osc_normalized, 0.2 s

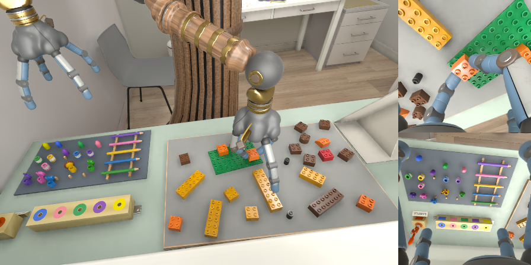R 586 -40 269, 0 0 -100, 0 100 0, 195, tips 0 -110 179, 109 0 179, 0 109 179, -109 0 179. L 385 502 63, 0 0 -100, 74 -67 0, 25, tips 0 22 178, 138 0 161, 0 -22 178, -138 0 162. Base. Camera 807 642 595, -55 -45 -71, -56 82 -9

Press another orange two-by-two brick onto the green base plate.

[0.000, 0.000, 0.000, 0.000, 0.000, 0.000, -1.00, 0.000, 0.000, 0.000, 0.000, 0.000, 0.000, 0.000, 0.000, 0.000, 0.000, 0.000, 0.000, 0.000, 0.000, 0.000, 0.000, 0.000, 0.000, 0.90, 0.000, 0.000, 0.000, 0.000, 0.000, 0.000, 0.000, 0.000, 0.000, 0.000, 0.000, 0.000, 0.000, 0.000, 0.000]
